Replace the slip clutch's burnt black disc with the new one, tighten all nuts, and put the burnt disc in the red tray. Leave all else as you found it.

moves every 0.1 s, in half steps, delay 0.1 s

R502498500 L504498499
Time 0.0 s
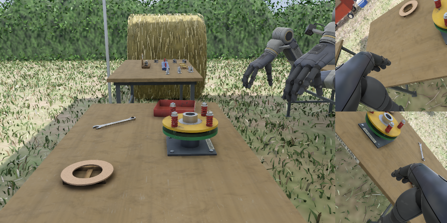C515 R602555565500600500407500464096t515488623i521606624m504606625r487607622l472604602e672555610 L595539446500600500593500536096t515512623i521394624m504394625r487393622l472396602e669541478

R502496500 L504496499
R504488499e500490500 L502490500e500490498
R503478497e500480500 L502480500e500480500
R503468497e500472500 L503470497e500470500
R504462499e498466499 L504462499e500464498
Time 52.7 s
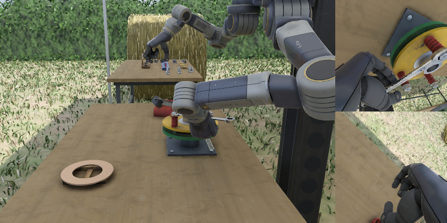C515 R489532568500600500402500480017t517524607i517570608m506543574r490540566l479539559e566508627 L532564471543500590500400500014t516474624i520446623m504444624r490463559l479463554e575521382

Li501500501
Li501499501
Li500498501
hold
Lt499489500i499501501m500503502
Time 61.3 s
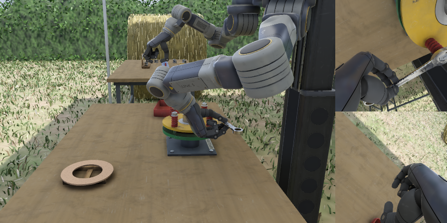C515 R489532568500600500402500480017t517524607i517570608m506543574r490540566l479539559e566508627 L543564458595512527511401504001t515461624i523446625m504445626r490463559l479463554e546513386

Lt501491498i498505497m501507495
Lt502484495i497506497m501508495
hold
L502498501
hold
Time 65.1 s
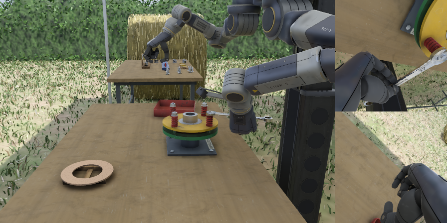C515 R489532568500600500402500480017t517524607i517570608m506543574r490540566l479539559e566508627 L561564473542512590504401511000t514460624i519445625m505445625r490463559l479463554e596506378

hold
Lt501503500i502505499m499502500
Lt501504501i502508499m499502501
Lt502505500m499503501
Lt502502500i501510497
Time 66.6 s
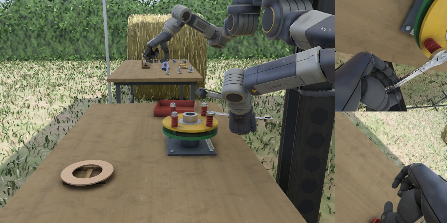C515 R489532568500600500402500480017t517524607i517570608m506543574r490540566l479539559e566508627 L561564473542512590504401511019t515477623i523443625m503443625r490463559l479463554e596507378

Lt500494501i499505499m500504499
Li498506498m500505498
Li498507498m500505498
Lm500501500
Li500502500m500498501
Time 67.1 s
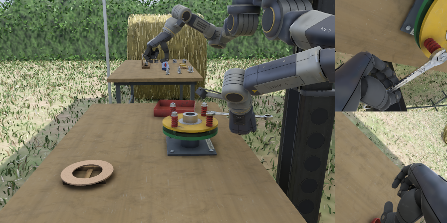C515 R489532568500600500402500480017t517524607i517570608m506543574r490540566l479539559e566508627 L561564473542512590504401511010t515473624i522448624m503448624r490463559l479463554e596507378

Li501498500m500497501
Li502495501
L502500500i502494501
Li501494500
L504502501510498498500i500499500e503502503
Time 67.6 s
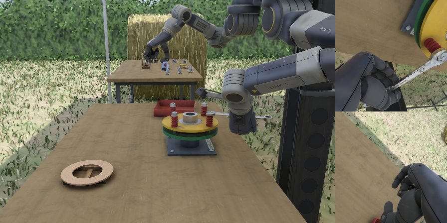C515 R489532568500600500402500480017t517524607i517570608m506543574r490540566l479539559e566508627 L561564473542512590504401511014t515473624i524444625m503445625r490463559l479463554e596507378

L507506504523496494500i499502500e507502502
L505504505519496495500i499504500m501501499
Lm501502499
hold
Li499503499m500502499
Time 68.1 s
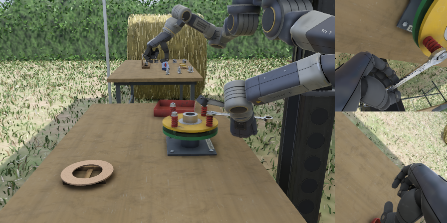C515 R489532568500600500402500480017t517524607i517570608m506543574r490540566l479539559e566508627 L562564474540500592501400500013t515473624i523444625m504445625r490463559l479463554e597507379

L502500500t500494500i498501499m500501500
Lt500489500i497505498m500502500
Li497508497m500502501
Li498509497m501502501
Lt500495499i499509497m500500501
Lt500492498
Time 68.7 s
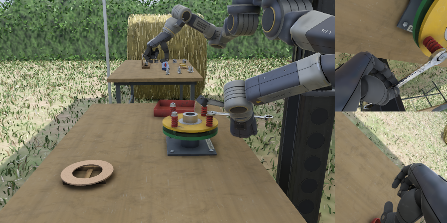C515 R489532568500600500402500480017t517524607i517570608m506543574r490540566l479539559e566508627 L562564474540500592500400500003t515465625i519448624m504447626r490463559l479463554e597507379

Lt501489497i501508497m500499499
Lt502487496i501507497
Lt502485496i501507497
Lt502484495i501506497
hold
hold
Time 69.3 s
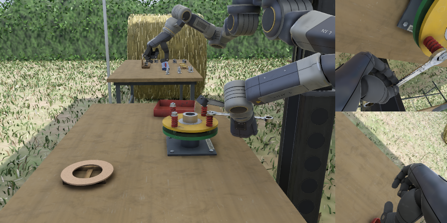C515 R489532568500600500402500480017t517524607i517570608m506543574r490540566l479539559e566508627 L562564473540500592500400500001t515462625i522446625m504445625r490463559l479463554e597507379

L514498499e497478495
L528496497e498458490
L534496496500500500500e507464496
L530498495e510470498
L520498497e505478497
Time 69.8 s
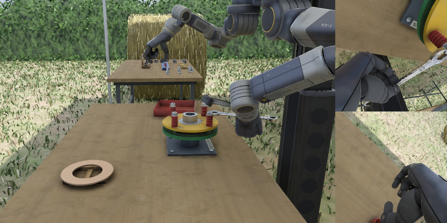C515 R489532568500600500402500480017t517524607i517570608m506543574r490540566l479539559e566508627 L566564473540500592500400500001t516461625i523445625m504444626r490463559l479463554e598501378

hold
hold
hold
hold
hold
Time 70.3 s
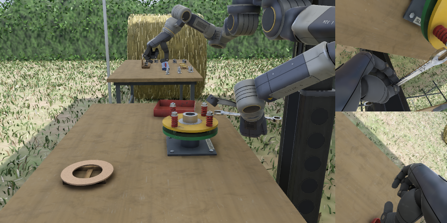C515 R489532568500600500402500480017t517524607i517570608m506543574r490540566l479539559e566508627 L568564473540500592500400500001t516461624i523445625m504444626r490463559l479463554e598498378

L505470497e504472499
L502444491e496434493
Re498502499 L470448477500496500500e486444495
Re498504499 L430466459502492500500e483478496
L409484448502492500500
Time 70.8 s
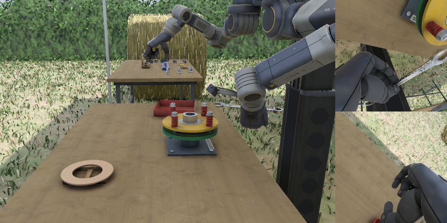C515 R489532568500600500402500480017t517524607i517570608m506543574r490540566l479539559e566508627 L566555470539501592500400501001t516461624i523445625m504444626r490463559l479463554e597489377

L402494446502492500500
L400496446502490500500
L400496446500490500500
L402496446500490500500
L403496447500490500500
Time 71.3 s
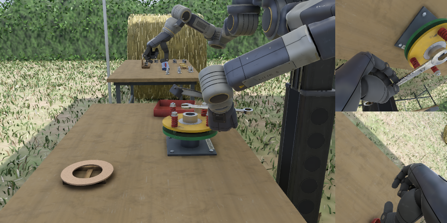C515 R489532568500600500402500480017t517524607i517570608m506543574r490540566l479539559e566508627 L538553455531500595499400500001t516461624i523445625m504444626r490463559l479463554e586491375

L403496447500490500500
L403498447500490500500
L405508449492492502500e435506505
L414524453483492504500e434494508
L436546466469492508500
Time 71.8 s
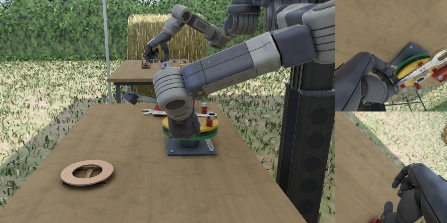C515 R489532568500600500402500480017t517524607i517570608m506543574r490540566l479539559e566508627 L510553441523502597499400503001t516461624i523445625m504444626r490463559l479463554e570495376

L458568479457494508500
L479578491449498510500t498502500i497505498m500503499
L496580501447500511500t496504500i497508498m499504499e461466509
L503580505447498509500t495504499i497510496m499505498e448458517
L503580505449498508500t496500498i498512495m500502499e438464523
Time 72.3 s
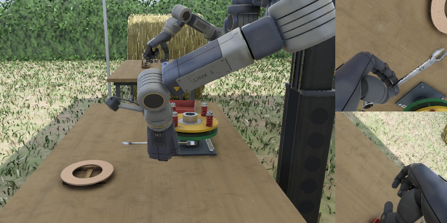C515 R489532568500600500402500480017t517524607i517570608m506543574r490540566l479539559e566508627 L498573435518542589507409541003t515464625i521446625m504446625r490463559l479463554e558490378

L503572505453500509500t498494498m500499500e442490524
L503558505461500508500t502489498i500506497m501497501e452512522
L503532503478500503500e472514513
L502510500492500502500
Lt506492498i502494502m500502499
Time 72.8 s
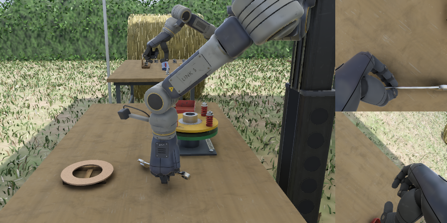C515 R489532568500600500402500480017t517524607i517570608m506543574r490540566l479539559e566508627 L498592436514572568512431571002t511465624i519452623m504444626r490463559l479463554e545488383

Lt508493498i503491503m499504498
L502500501t509494499i503490504m499506498
L502512501t507496500i503496502m500508497e501520498
L503524503i500503499m501510495e509542496
L502516501t501496499i498507497m502511494
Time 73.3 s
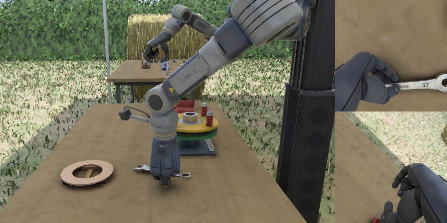C515 R489532568500600500402500480017t517524607i517570608m506543574r490540566l479539559e566508627 L499593436514573567512432572004t519461624i523440627m503444626r490463559l479463554e545489383

L502506500
Lt497495498i498505498m501502498
Lt494493498i499507498m500502497
Lt491507499i499503499m500500498
Lt491513499i500500499m500500498
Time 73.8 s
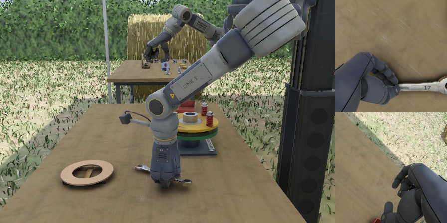C515 R489532568500600500402500480017t517524607i517570608m506543574r490540566l479539559e566508627 L499595436514573567512432572003t517463624i521446625m504444626r490463559l479463554e546493383

Lt496512498i501494500m500500498
Lt503509500i501496501m499499500
Lt506499501m499497502
Lt505495501m499496503
Lm500496503
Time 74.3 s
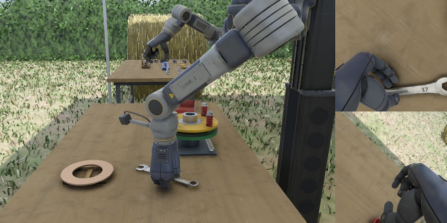C515 R489532568500600500402500480017t517524607i517570608m506543574r490540566l479539559e566508627 L498595436514573567512432572016t513476624i521444625m504446624r490463559l479463554e546493383

Lt502497500m501496503
Lm501496503
Lt501499500m501496503
Lm501496502
Lm500496500
Lm499496499
L500500500498500500500m498495499
